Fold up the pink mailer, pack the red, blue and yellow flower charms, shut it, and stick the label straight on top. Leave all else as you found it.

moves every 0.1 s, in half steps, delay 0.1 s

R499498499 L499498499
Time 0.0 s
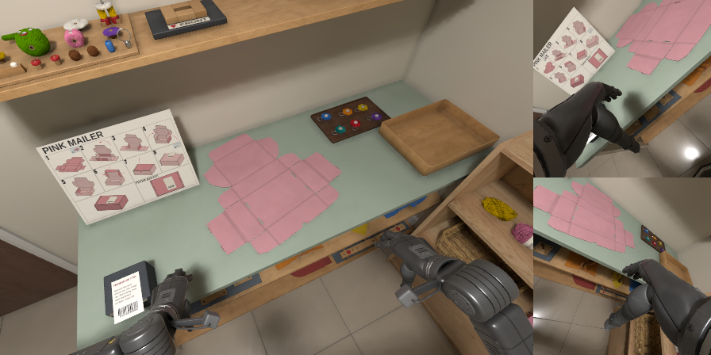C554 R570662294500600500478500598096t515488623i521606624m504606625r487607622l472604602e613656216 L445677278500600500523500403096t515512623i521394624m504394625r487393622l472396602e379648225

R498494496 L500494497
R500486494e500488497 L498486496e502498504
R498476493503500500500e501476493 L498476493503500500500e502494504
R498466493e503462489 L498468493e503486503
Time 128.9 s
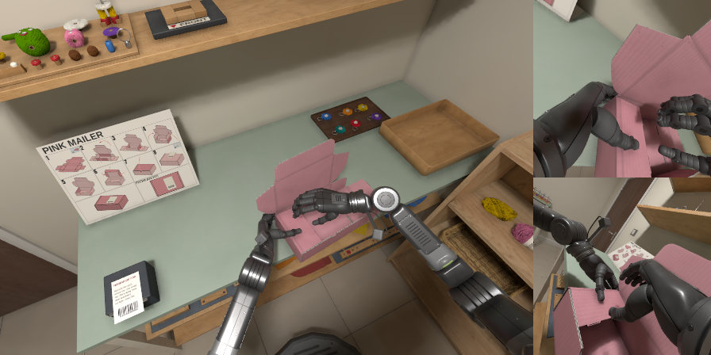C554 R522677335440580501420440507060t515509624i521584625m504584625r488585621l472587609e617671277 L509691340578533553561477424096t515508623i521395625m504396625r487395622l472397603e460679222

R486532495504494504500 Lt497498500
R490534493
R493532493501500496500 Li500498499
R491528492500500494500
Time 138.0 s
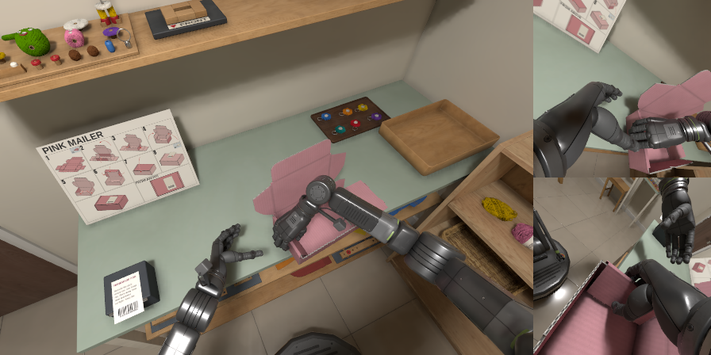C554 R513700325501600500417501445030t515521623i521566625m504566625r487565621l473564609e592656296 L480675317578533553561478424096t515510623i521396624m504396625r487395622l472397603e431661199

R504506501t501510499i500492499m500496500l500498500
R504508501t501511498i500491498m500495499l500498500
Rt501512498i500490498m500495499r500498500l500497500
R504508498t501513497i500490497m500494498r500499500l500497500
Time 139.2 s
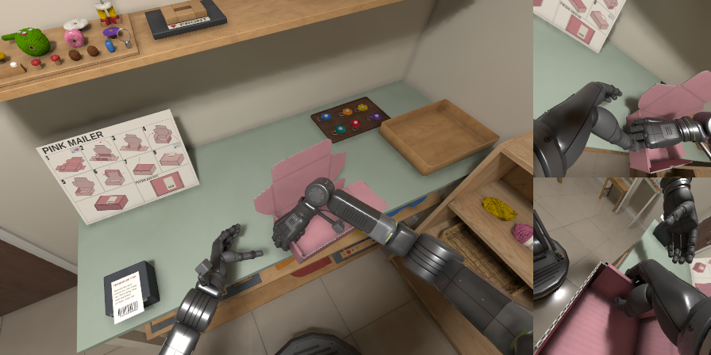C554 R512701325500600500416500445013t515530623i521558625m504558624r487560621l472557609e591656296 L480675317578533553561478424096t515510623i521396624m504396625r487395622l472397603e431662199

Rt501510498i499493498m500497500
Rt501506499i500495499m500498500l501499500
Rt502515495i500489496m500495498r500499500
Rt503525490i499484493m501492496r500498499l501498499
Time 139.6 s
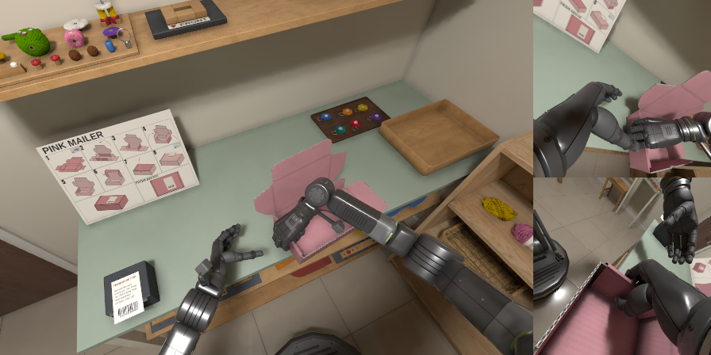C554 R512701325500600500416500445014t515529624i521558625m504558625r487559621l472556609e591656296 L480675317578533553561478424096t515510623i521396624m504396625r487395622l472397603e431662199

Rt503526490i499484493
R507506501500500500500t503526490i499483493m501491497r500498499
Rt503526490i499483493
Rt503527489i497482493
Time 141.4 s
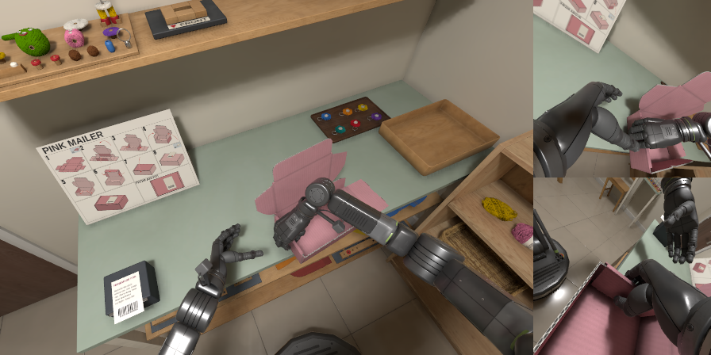C554 R512702325500600500417500445008t516533623i520555625m504555624r488555620l473555609e592656296 L480675317578533553561478424096t515510623i521396624m504396625r487395622l472397603e431661199

R504526501t504535483i499480491 L501500501
hold
hold
hold
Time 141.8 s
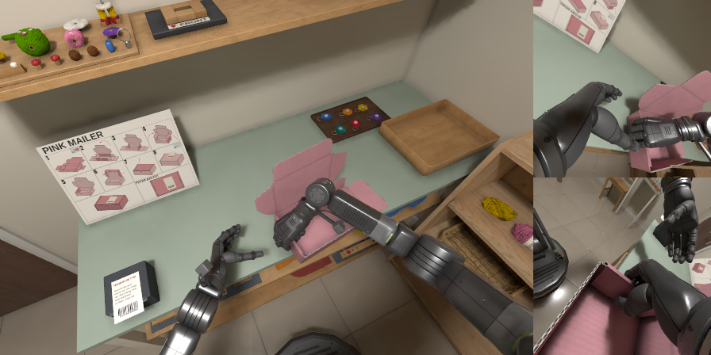C554 R512702325499600501417500445008t516532623i523555625m504555624r488555620l473554609e591656296 L480674316578533553561478424096t515510623i521396624m504396625r487395622l472397603e431661199

R507524498
R507520498
R507512498
R504506498499504499500
R499504499499514499500
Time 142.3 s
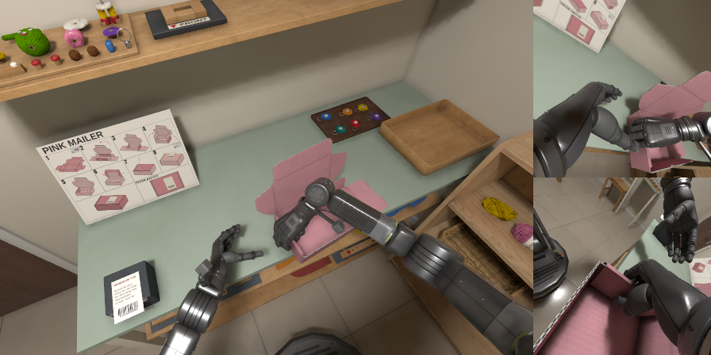C554 R512702325500600501416500445008t517532623i524555625m504555624r488555620l473555609e591656296 L480675317578533553561478424096t515510623i521396624m504396625r487395622l472397603e431662199

R486504498500522500500
R469504498500528500500
R466504498500524500500
R480504498500514500500
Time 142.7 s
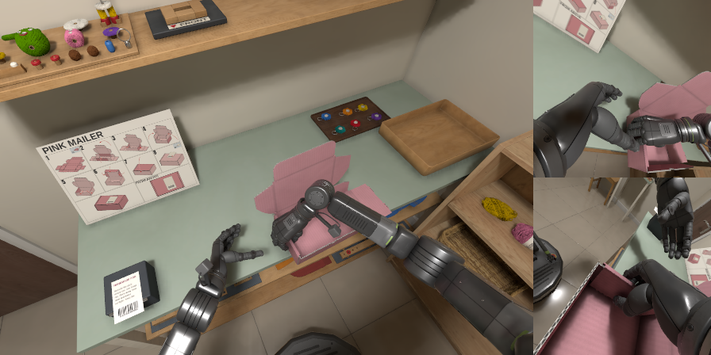C554 R509702325500600500410500456008t517532623i524555625m504555624r488555620l473555609e591658295 L480675317578533553561478424096t515510623i521396624m504396625r487395622l472397603e431662199

hold
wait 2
Rt501519493i497490496m500495498r500499500
Rt500499500i500499500m500499500r500499500l500499500
Ri500501500m500501500r500501500l500501500
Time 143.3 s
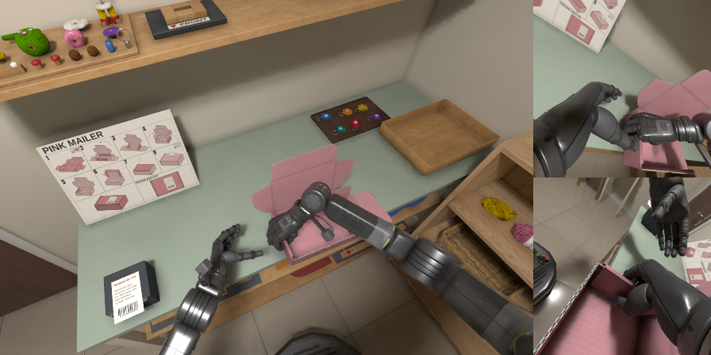C554 R506702325500600500408500462008t517532623i524555625m504555624r488556620l473555609e590658294 L480675317578533553561478424096t515510623i521396624m504396625r487395622l472397603e431661199

Rt500499500i501502500m500502500r500502500l500502500
Rt500501500i501502500m500503500r500503500l500503500
Rt500500499i501503500m500503500r500503500l500504500
Rt499495500i501511500m500510500r500509501l499513500
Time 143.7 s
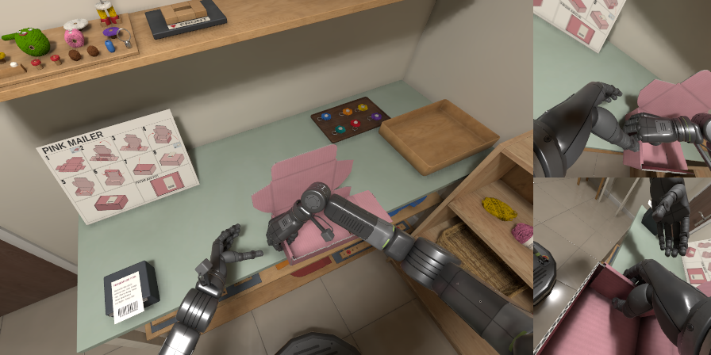C554 R506702325500600500408500462015t517527624i525557625m504557625r488557620l473557609e590658294 L480675317578533553561478424096t515510623i521396624m504396625r487395622l472397603e431661199

Rt499493500i498514499m500510500r500510501
R501498499t498494501i496511500r500509501l500509500
Ri496503500m500503501l500505500
hold
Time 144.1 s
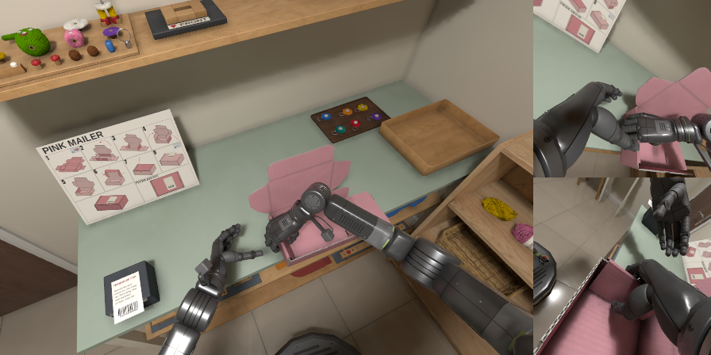C554 R506702325500600500408500462035t515520624i523571625m504568625r488569622l473570609e590658294 L480675317578533553561478424096t515510623i521396624m504396625r487395622l472397603e431661199

Rt499501500i499498500m500501500
Rt499502500
Rt500503500
Rt500503500
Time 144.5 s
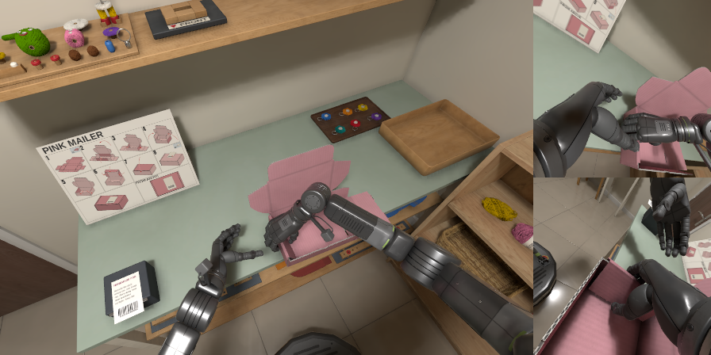C554 R506702325500600500408500462035t514519624i521570625m504569625r488569622l473572609e590658294 L480675317578533553561478424096t515510623i521396624m504396625r487395622l472397603e431661199

Rt500503500
hold
Rt501507499i500498500m500499500r499495500l500495500
R499498499t501512498i500495499m500498500
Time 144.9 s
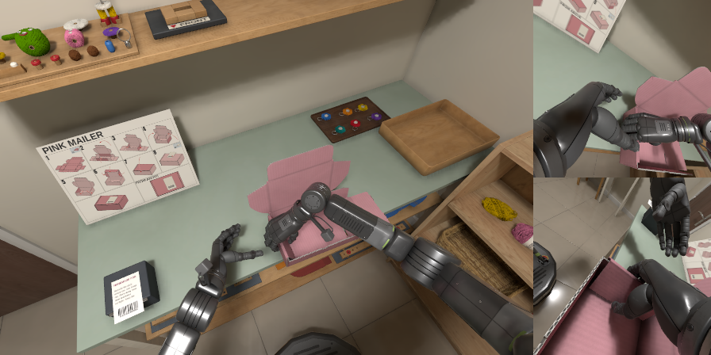C554 R506702325500600500408500462033t514521625i521570625m504569625r488569622l473572609e590658294 L480675317578533553561478424096t515510623i521396624m504396625r487395622l472397603e431661199

R497498497t502517496i500492498m500496499
R497498497t501513497i500493498r501497499l500498500
R497498497t501511497i500492498m500496499r501496499l500497500
R496498496503500494500t500508498i499492498
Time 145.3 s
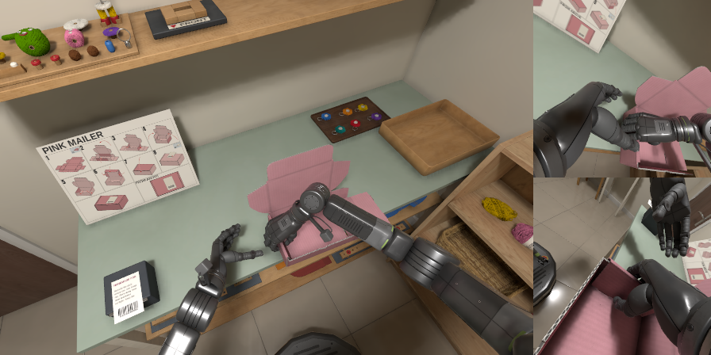C554 R505702325500600500408500462020t515531623i521566624m504566624r487565622l473567609e590658294 L480675317578533553561478424096t515510623i521396624m504396625r487395622l472397603e431661199

R494498497505500489500m500497500r500497499l500497500
R493498496507500484500t500509498i500493499
R493498496507500484500m500498500l500498500
R494498495505500483500t500511497m500498500l500498500
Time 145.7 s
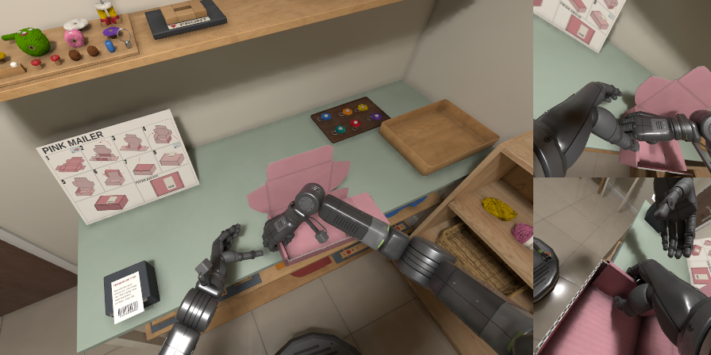C554 R504703325507600503408508462016t515532623i521562624m504563624r488562621l473564609e587657295 L480675317578533553561478424096t515510623i521396624m504396625r487395622l472397603e431661199

R496496496507500484500t500511497i499493499m500497500r500501501l500498500
R498498496507500484500t500512497l500498500
R501498499505500489500i500492498m500497499
R503498500504500493500t501512497m500496499r500499500l500498500
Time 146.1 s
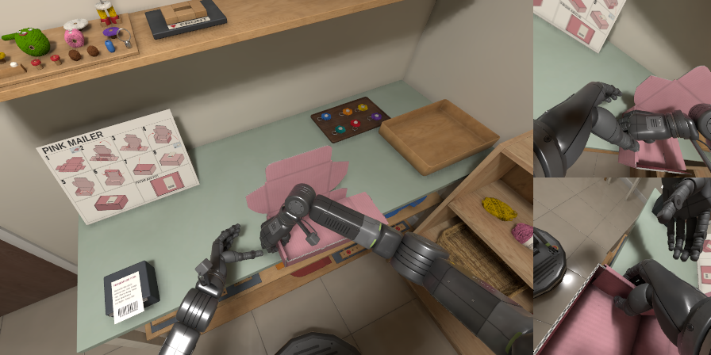C554 R503702324519598507409521463014t514533624i520561625m504562625r488563621l473561609e582654296 L480675317578533553561478424096t515510623i521396624m504396625r487395622l472397603e431662199

Rt501513496i500492498
hold
hold
Rt502524491i499488496m501494498r500497499l499499500
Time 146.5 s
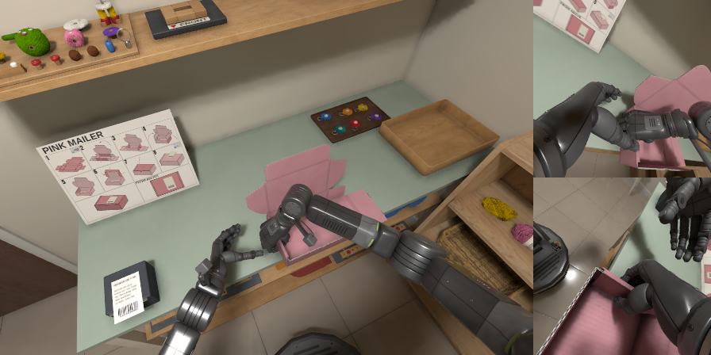C554 R503702324521597508410523463012t514533624i521559625m504561624r488562621l473559609e582653296 L480675317578533553561478424096t515510623i521396624m504396625r487395622l472397603e431662199

R501498499t505536482i499481492m501490496r500496499
Rt505536482i499481492r500496499
Rt505534482i499480491m500489495r500497499l500498500
Rt505532483r500496499
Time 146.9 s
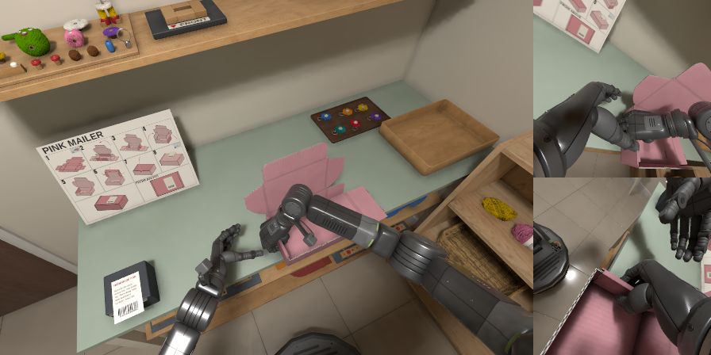C554 R503703324521597508410523463005t515538623i522557624m504559624r488559621l472559609e582654296 L480675317578533553561478424096t515510623i521396624m504396625r487395622l472397603e431662199

Rm501489495l500498500
Rt504534482m501490496l501498500
hold
hold
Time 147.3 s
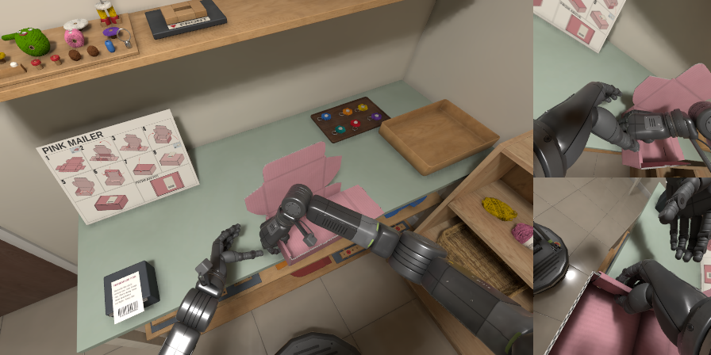C554 R503702324521597509410523463004t516536623i528554623m505557624r488558621l473557609e582654296 L480675317578533553561478424096t515510623i521396624m504396625r487395622l472397603e431662199

R508498500495506511500
R514498502488514524500
R520498505485518530500t503535481i492483492r501496499l501498499
R519498507487518529500
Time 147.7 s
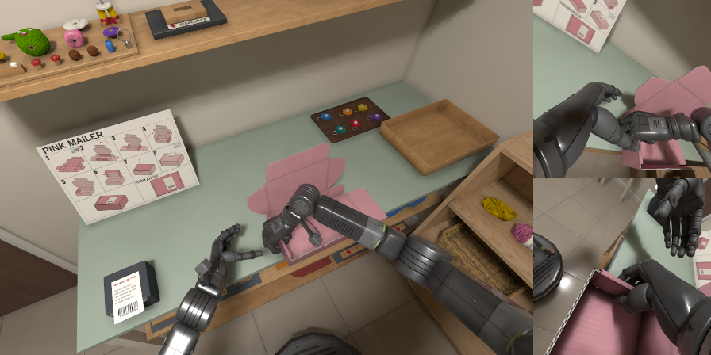C554 R504703324511599503406511468004t516537623i528554624m504557624r487558621l473557610e586656295 L480675317578533553561478424096t515510623i521396624m504396625r487395622l472397603e431662199

R513498504492512520500
Rt505532483l499499500
hold
hold
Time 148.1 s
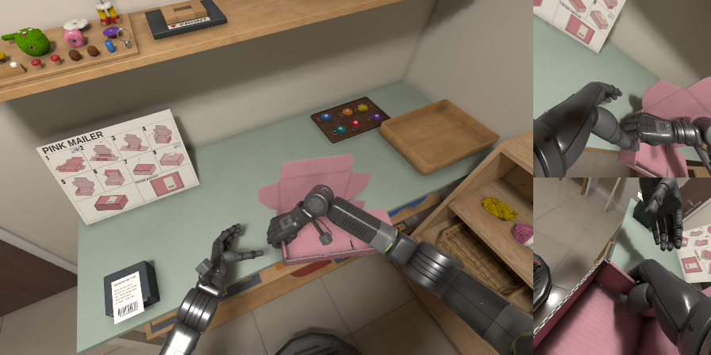C554 R506702325499600498403499474004t514539622i518558625m504557624r488556620l473555609e592660292 L480675317578533553561478424096t515510623i521396624m504396625r487395622l472397603e431661199

hold
Rt503517493i501489496m500495497r500499500
Rt500499500i500499500m500499500r500499500
Ri500501500m500501500r500501500l500501500
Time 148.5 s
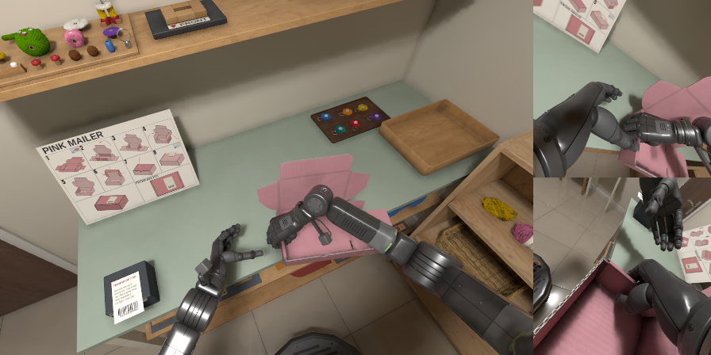C554 R506703325499600498403499474005t514538623i518558625m504557624r488556621l473555609e592660292 L480675317578533553561478424096t515510623i521396624m504396625r487395622l472397603e431661199

Rt500499500i500501500m500501500r500502500l500502500
Rt500501499i500501499m500502499r500503500l500503500
Rt500500499i500502499m500502499r500503500l500504500
Rt500492500i501508500m500509500r500509500l500513500
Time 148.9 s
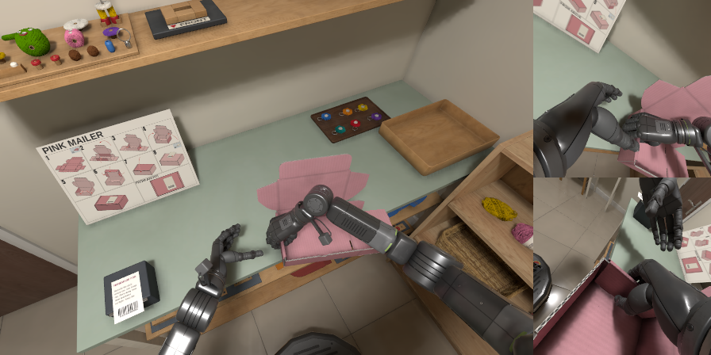C554 R506702325500600498403499474013t514534623i517562625m504561624r488559621l473558609e592660292 L480675317578533553561478424096t515510623i521396624m504396625r487395622l472397603e431661199

Rt501490501i501509500m501510501r500509501
Rt501490501i502509500m500507501l500509500
Rt501494501i503502500m500501500
Rt501497501i502498500m500499500r499501500
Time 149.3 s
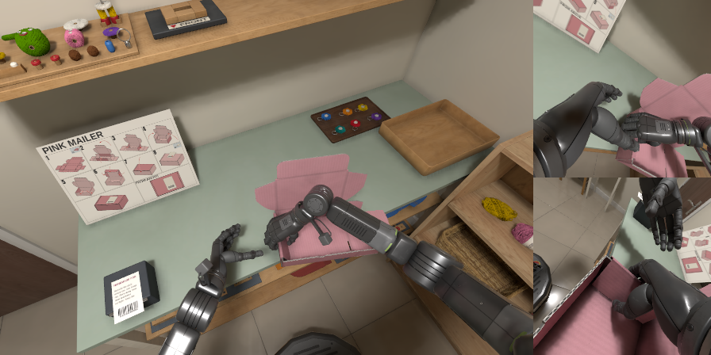C554 R506702325500600498403499474033t515522624i520572625m504570625r488568622l473570609e592660292 L480675317578533553561478424096t515510623i521396624m504396625r487395622l472397603e431661199

hold
Rt501501500i500498500
Rt500503499i501500500r500499500l500499500
Rt501513497i500496499m500498499r500496500l500496500
Rt501521495i500492498m500496499 L503498497500500503500t500494501i500506501m500503500r500502500l500502501
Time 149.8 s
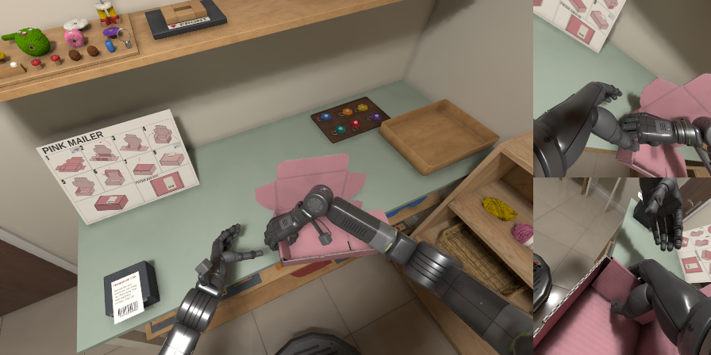C554 R506702325500600498403499474033t515521624i521569625m504569625r487568621l473570609e592660292 L480675317578533553561478424096t515510623i521396624m504396625r487395622l472397603e431661199

R499498499t501520496i499490498m500496499r500498500l500498500 L508496488499502516500t500489501i500512501m500508500r500508500l500506503
R496498499t500511498i500490498r500499500l500499500 L514494480497502530500t500486501i500514501m500512500r500512500l500508504
R496496499i500489497m500495499r500498500l500498500 L518492475497502535500t500489500i500512500m500512500r500512500
R497496497t501507498m500495499r500497500l500497500 L521494475495502537500t500491500i500504500m500512500r500512500l500507503
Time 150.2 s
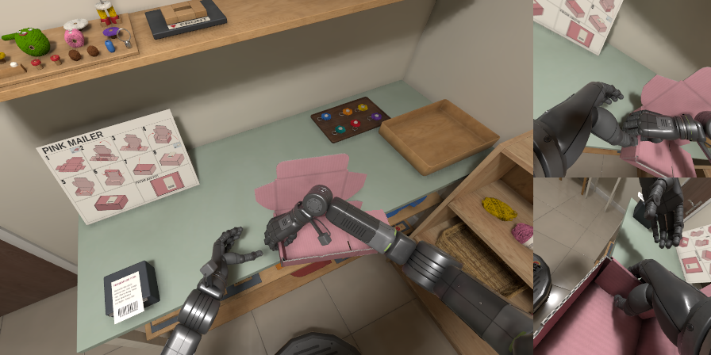C554 R505703325500600498403499474017t516534623i521566624m504565624r487565621l473567609e591660292 L481675315574542552563483424079t515500625i521408626m504404625r487403622l472402606e431661199

R496498499500500494500t501509498i499490498r500497500l500497500 L523496478497504538500t500496500i500504500m500505500r500505500l500509502
R496498499501500487500i499492498m500498500l500497500 L525494482497504538500t500499500i499500500m500501500r500505500l500505502
R493498499502500483500t501510497r500498500 L528494485497504538500t500496500i500503500m500499500l500503500e505506527
R493498499502500483500t501511497i500492498m500498500r500498500l500498500 L529496486495502537500t500499500i500501500m500502500r500502500
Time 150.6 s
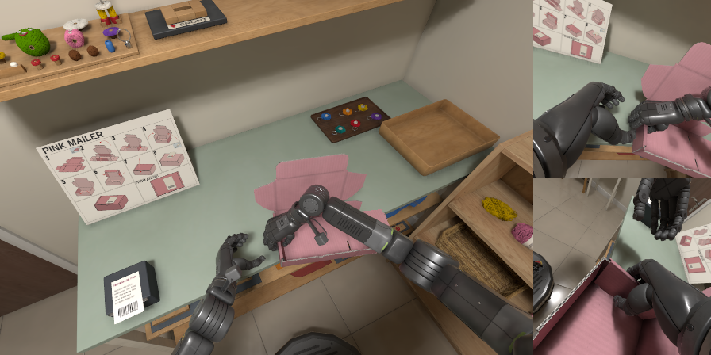C554 R504702325505600498404505474015t515533623i520563624m504562624r487561621l472563609e588658294 L485675310560563549564500423064t515492625i521414626m504413625r488414622l472411609e432663202

R496498502504500487500r500498500 L531498488495502537500t500498500m500502500
R500496506505500491500m500498500l500499500 L532498489495504537500t501492500i500505500m500504500
R503498506504500493500 L535502492497504538500t500499500i500501500m500501500
R503498508504500493500t501513496i500492498m500497499r500498500l500499500 L539506493497504538500t500502500
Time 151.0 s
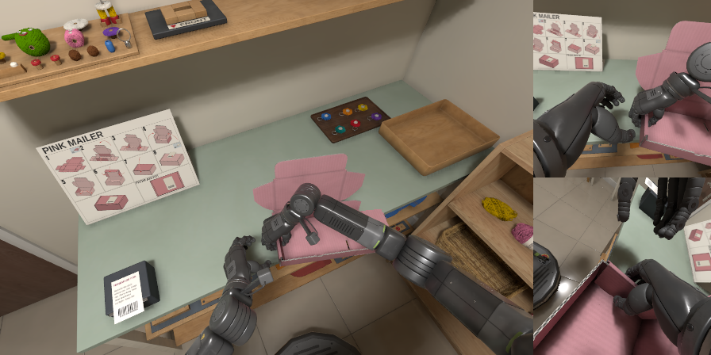C554 R503703325514599500404513474014t515533624i521562624m504561624r487559622l473561609e584656295 L490675308542578546560514421055t515487625i521417626m504416625r488415622l472413609e436666209

R503498508504500493500 L544512495495502537500
R502498510505500491500 L545516496495502537500e541520547
R502498510505500491500 L548520499495502537500e544520547
R503498508504500493500t501514496m500498500r501498499l500499500 L551522499497504538500e549520547
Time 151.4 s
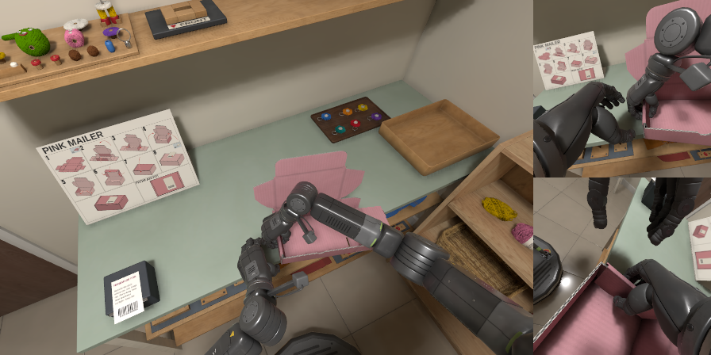C554 R504703327519598503405519475013t515533624i521561624m504560624r487558622l473560609e582654296 L497679307521587544553527420059t515490625i521416626m504415625r488415622l472413609e445671218

L555526500495504537500e554522545
R503498500501500499500 L554524501495504534500e554518542
R503498500501500499500 L535516500498502523500e536510529
L514504500
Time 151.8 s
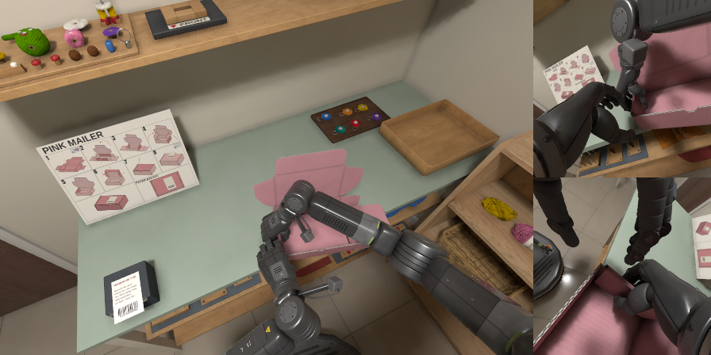C554 R504702328521598504406522475013t515533624i521561624m504560624r488558621l473559609e581653296 L507684307500591541543537418059t515490625i521416626m504415625r488415622l472413609e455675226

hold
L500498497500500500500
hold
Rt503524491i499488497m500495498r500498499
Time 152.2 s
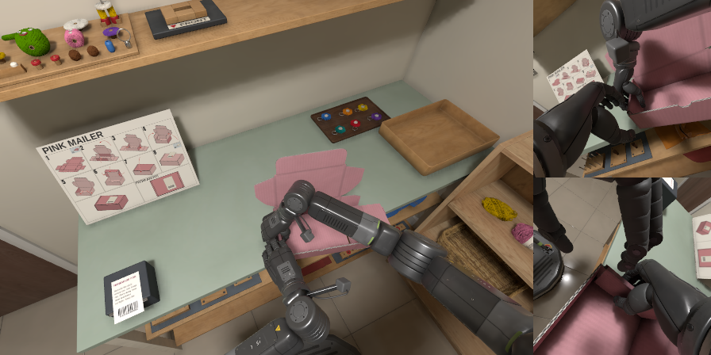C554 R504702329522598504406522475012t515533624i521560624m504560624r488558621l473559609e581653297 L507685307498591541543538418059t515490625i521416626m504415625r488415622l472413609e455675226

Rt505536482i499482493m500491496r500496499
Rt505537481i499481492
Rt505536481i499480491m501490496r500496499l500498500
Rt505534482r500496498
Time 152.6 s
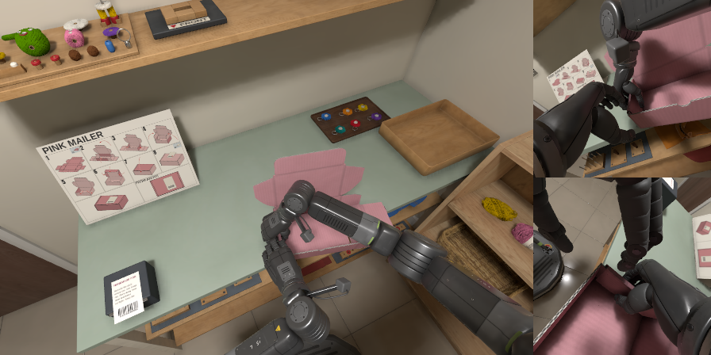C554 R504703329522598504406522475006t515538623i521559624m504558623r488556621l473559609e581653297 L507685307498591541543538418059t515490625i521416626m504415625r488415622l472413609e455675226

Ri498480491m501490496l500498500
Ri498480492
hold
hold
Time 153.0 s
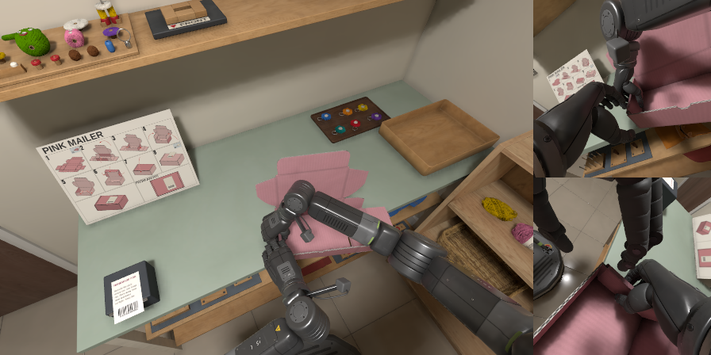C554 R504703329522598504406522475005t515538623i517558624m505556624r488553620l473557609e582653297 L507685307498591541543538418059t515490625i521416626m504415625r488415622l472413609e455675226

hold
hold
R500496497
hold
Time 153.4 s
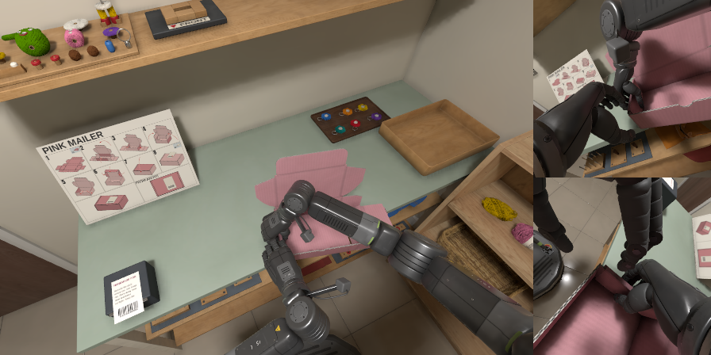C554 R504703329522598504406522475004t517537624i522557624m505556624r488554620l473557609e582653297 L507685307498591541543538418059t515490625i521416626m504415625r488415622l472413609e455675226

hold
L506512505500506500500
L507526513500512500500
L506530511500510500500
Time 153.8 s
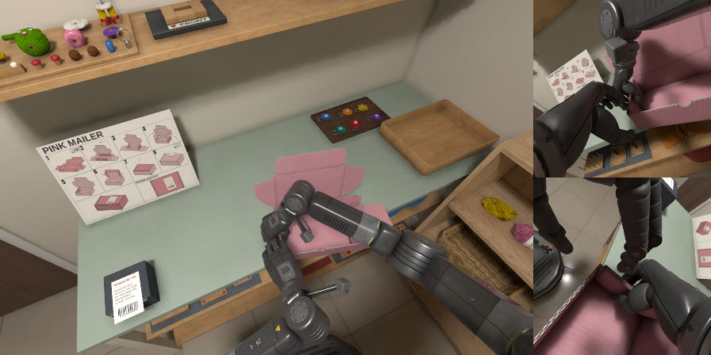C554 R504702328522598504406522475004t517537624i522557624m505556624r488554620l473557609e581653297 L508686308499591541541538417059t515490625i521416626m504415625r488415622l472413609e454674226

L503526506
L503520500
L501520499
L501520499
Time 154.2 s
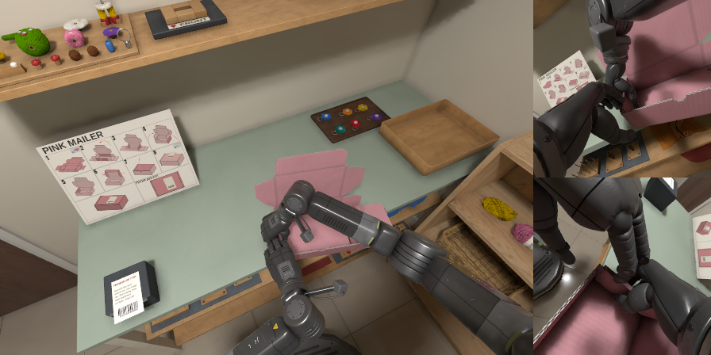C554 R504703329522598505406522475004t516537624i522557624m505556624r488554620l473557609e581653296 L508690309500591542538539416060t515490625i521414625m504415625r488415622l472413609e454675224

hold
Rm500492496r501497499
Li499504500
hold
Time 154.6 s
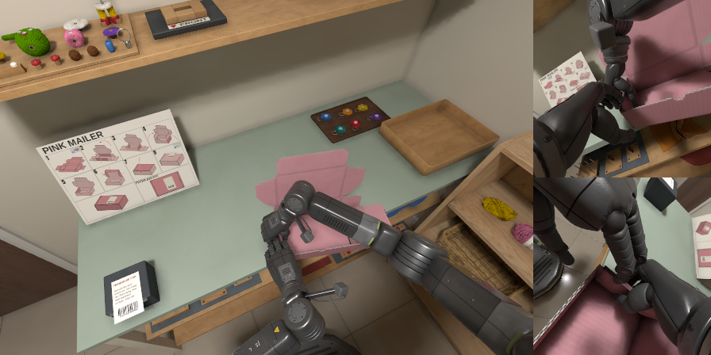C554 R504703329521598505406522476004t516537624i522557624m505556624r488554620l473557609e581653296 L509691309500590544538541417061t515490625i521413625m504415625r488415622l472413609e454675224

Rt502528486i498487494m500494497r500498499 Li499505501
Rt501521491i498491496m500496498r500499500 L497518500
Rt501517493i498493497m500497498 Li500506501
Rt501513495i499494498m500497499r500499500 L497520500
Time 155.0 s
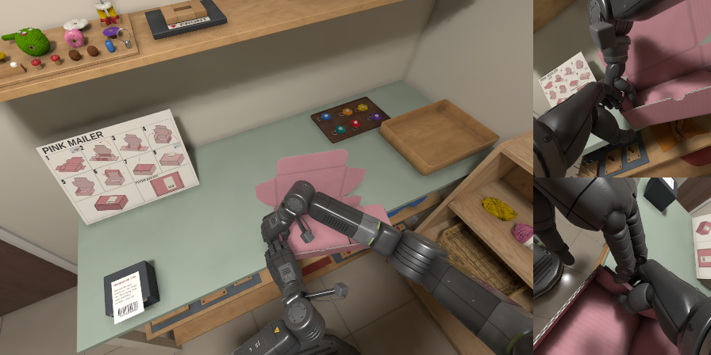C554 R504703328521598505406522475006t516537624i521558624m505557624r488554620l473557609e581653296 L509691309500590544538541417061t515490625i521413625m504415625r488415622l472413609e454675223

Rt501511496i500495499m500497499 Li499507500
Rt500510497m500498499 Li499508500
R500496500t500509497 L499520501
Ri499496498 Li499509500
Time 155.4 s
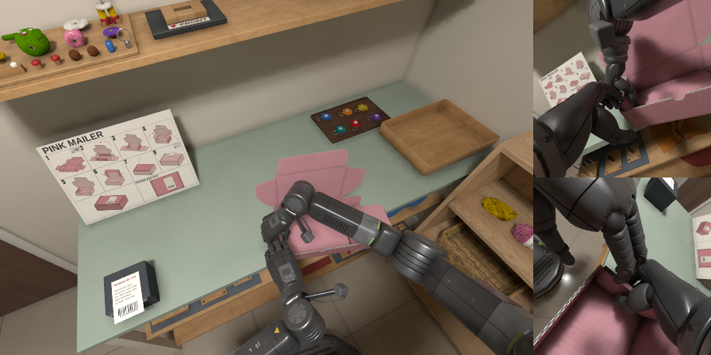C554 R504702328522598505406522475008t516535624i521558625m505557624r488554620l473557609e581653296 L508691309500590545538541417061t515490625i521413625m504415625r488415622l472413609e453675223

Rt500509497m500499499
Ri500496499m500499500
Rt500508498 Li499510501
Rt501512496i500494498m500497499
Rt502524490i499488495m500494497r501497498 L497514500
Rt505537481i499481491m500490495r501495498 L497508500i499511500
Rt505534482r501495498
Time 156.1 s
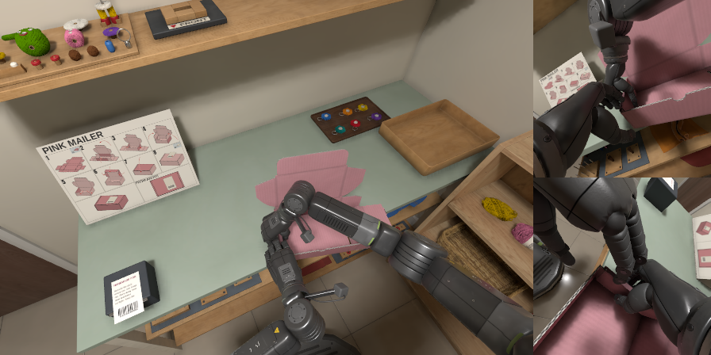C554 R504702328522597505406522475005t515538623i520558624m504557624r488554620l473557609e581653297 L508690309500590544538541417060t515490625i521414626m504415625r488415622l472413609e454675223

Rt504534482i500481492m500490496l500499500 L500508500
Rr500495498
hold
Li499510499
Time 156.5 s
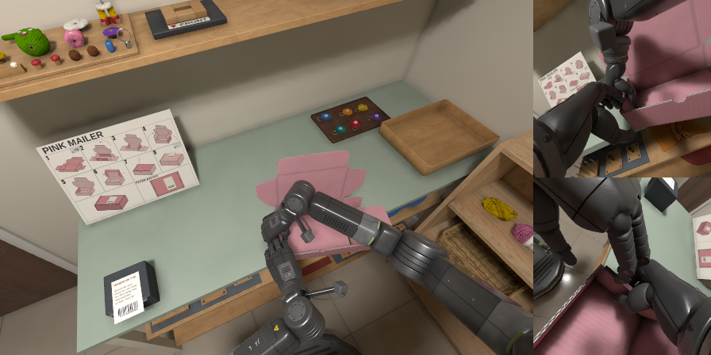C554 R504702328522598504406522475004t515538623i517557624m503555624r488553620l473556609e582653297 L508690309500590543538540417060t515490625i521416626m504415625r488415622l472413609e454675224

hold
R499498501500500503500 L500514497
R499498501500500506500 L500518497
R499500501500502508500 L498520496i499509499
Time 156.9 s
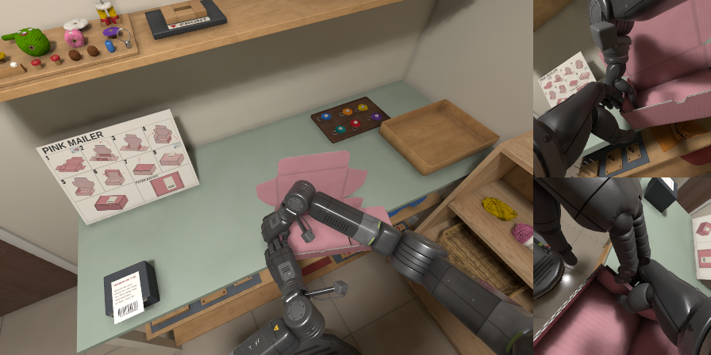C554 R504703328521598504406521475003t515538624i517557624m503555624r488553620l473556609e582653296 L508690310500590543538540417060t515490625i521416625m504415625r488415622l472413609e454675224

R499500501499502510500 L498524496
R499502501499500510500 L499526499
R499502501499500510500 L499526499i499511500
R499504501499500507500 L499526499i499512500e496496502
